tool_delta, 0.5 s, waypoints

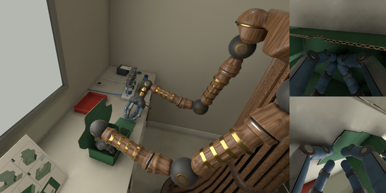R -22 811 913, -41 69 -60, -38 -73 -57, 32, tips 0 -27 180, 23 0 179, 0 24 179, -24 0 179. L -111 825 661, 13 90 41, 46 31 -83, 10, tips 0 11 175, 18 0 179, 0 -18 179, -12 0 176. Base. Camera 846, 6 56 83, 99 -12 0

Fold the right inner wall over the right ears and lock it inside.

R502517491476501500493t500508498i500500500m500501500r499500500 L501501517500501500524t500524512i501500500m500500500r480504509 B500500500
